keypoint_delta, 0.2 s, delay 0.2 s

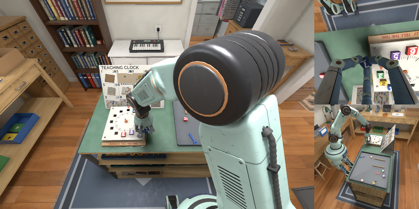R -60 598 322, 4 100 -1, -81 4 58, 22, tips 0 -20 146, 13 7 145, -19 12 146. Base. Head 0 50. Camera 702, 0 77 64, 100 0 0

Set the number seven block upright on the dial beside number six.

R389499503484501503517500496t500509496i496498498m509491495 E500500
